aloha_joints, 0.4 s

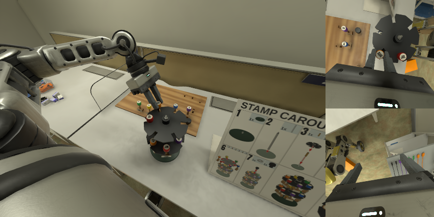R joints 105 33 65 109 73 101 34, 57 -572 282, 0 0 -100, 0 -100 0, 110. L joints 85 77 -77 122 -68 76 -43, 358 218 211, 3 -48 -88, -100 -5 0, 22. Torso joints 355. Base. Head 31 45. Camera 110 43 481, 61 37 -70, 52 -85 0
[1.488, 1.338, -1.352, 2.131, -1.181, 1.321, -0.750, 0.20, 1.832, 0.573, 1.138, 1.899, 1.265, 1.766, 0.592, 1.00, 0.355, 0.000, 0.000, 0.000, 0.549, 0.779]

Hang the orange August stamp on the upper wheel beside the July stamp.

[1.481, 1.331, -1.353, 2.186, -1.202, 1.294, -0.693, 0.00, 1.832, 0.573, 1.138, 1.899, 1.265, 1.766, 0.592, 1.00, 0.355, 0.000, 0.000, 0.000, 0.547, 0.779]
